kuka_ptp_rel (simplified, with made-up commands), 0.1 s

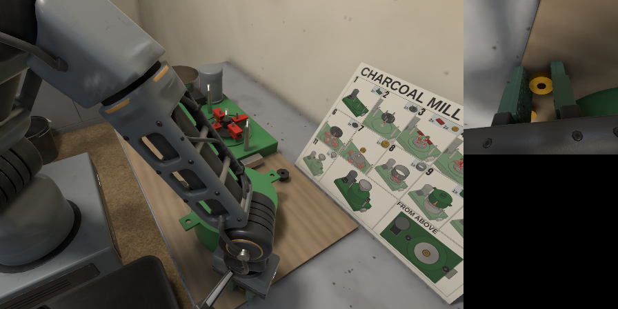R joints 41 32 117 0 30 -72, 364 -262 25, 0 0 -100, -52 86 -1, 24. Torso joints 474. Base. Camera 243 -420 521, 37 64 -67, 87 -50 1

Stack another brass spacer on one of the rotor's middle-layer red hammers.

PTP_REL {A1 0.00, A2 -0.69, A3 0.20, A4 0.00, A5 0.48, A6 0.00}
GRIP(0.0)
